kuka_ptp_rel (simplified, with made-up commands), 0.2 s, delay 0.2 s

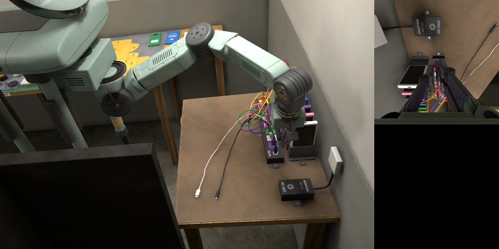R joints -22 115 99 74 72 100 33, 794 -111 950, -2 23 -97, -99 -13 -1, 12. Torso joints 618. Base. Camera 720 -829 1665, -22 72 -66, 97 17 -15

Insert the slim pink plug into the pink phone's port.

PTP_REL {A1 -2.08, A2 0.70, A3 0.34, A4 -2.94, A5 1.39, A6 1.34, A7 5.37}
GRIP(0.0)
